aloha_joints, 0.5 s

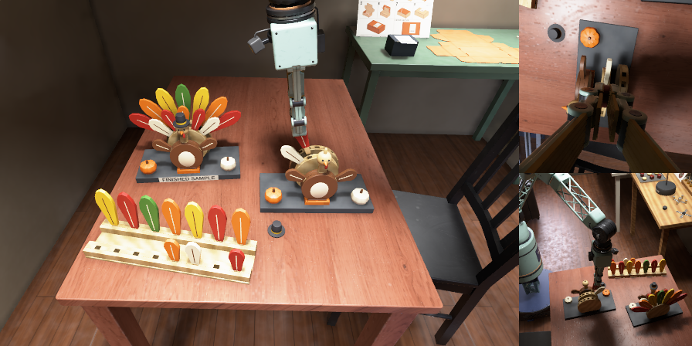R joints 49 35 89 -8 61 -46, 517 -626 223, -16 0 -99, 2 -100 0, 6. Torso joints 6. Base. Camera 608 4 616, 0 -76 -65, -100 -1 2
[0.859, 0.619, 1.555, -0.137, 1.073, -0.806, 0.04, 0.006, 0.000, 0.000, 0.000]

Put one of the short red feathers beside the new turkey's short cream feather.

[0.863, 0.627, 1.577, -0.139, 1.043, -0.806, 0.00, 0.006, 0.000, 0.000, 0.000]
